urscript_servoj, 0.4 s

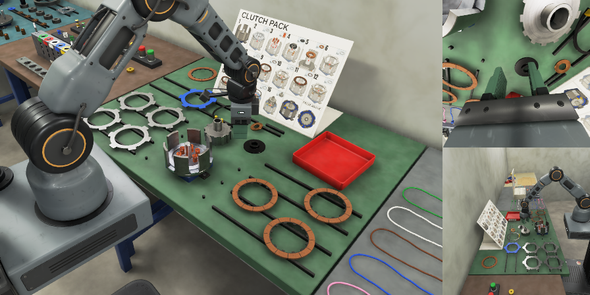R joints 0 41 99 0 40 43, 536 4 79, 0 0 -100, 67 74 0, 42. Torso joints 577. Base. Camera -63 -631 703, 50 60 -62, 76 -64 -1
servoj([-0.0060, 0.7174, 1.7308, 0.0050, 0.6946, 0.7427])
rq_move(141)
set_torso([0.577])
set_base([0.000, 0.000, 0.0000])

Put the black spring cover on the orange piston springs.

servoj([0.0295, 0.8626, 1.5369, 0.0034, 0.7417, 0.5360])
set_base([0.000, 0.000, -0.0002])
